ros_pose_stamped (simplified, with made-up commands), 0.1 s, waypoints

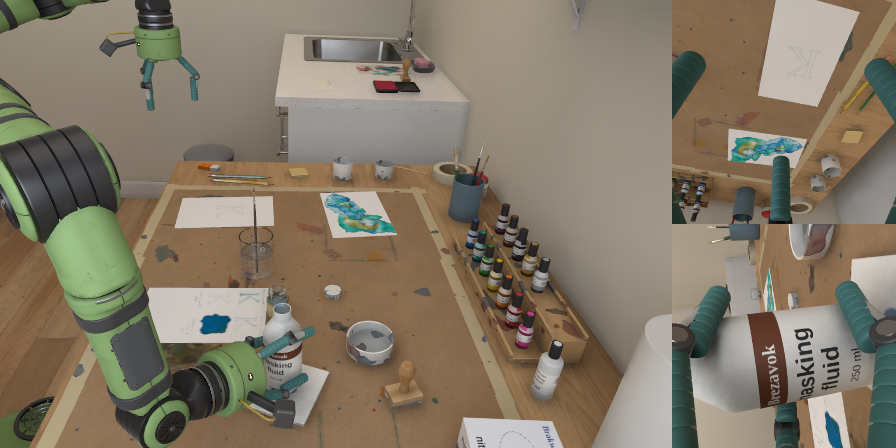R 283 -571 81, 97 0 -24, -20 -56 -80, 74. L 441 -30 293, 0 0 -100, 0 100 0, 102. Camera -114 -975 622, 66 56 -50, 67 -74 4
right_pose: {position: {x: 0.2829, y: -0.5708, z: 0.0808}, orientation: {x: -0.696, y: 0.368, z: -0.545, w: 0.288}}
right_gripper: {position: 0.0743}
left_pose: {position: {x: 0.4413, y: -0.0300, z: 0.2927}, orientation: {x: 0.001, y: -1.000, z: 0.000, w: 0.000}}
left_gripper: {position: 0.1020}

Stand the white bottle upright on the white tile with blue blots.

right_pose: {position: {x: 0.2816, y: -0.5708, z: 0.0809}, orientation: {x: -0.697, y: 0.367, z: -0.545, w: 0.287}}
right_gripper: {position: 0.0726}
left_pose: {position: {x: 0.4412, y: -0.0299, z: 0.2928}, orientation: {x: 0.000, y: -1.000, z: 0.000, w: 0.000}}
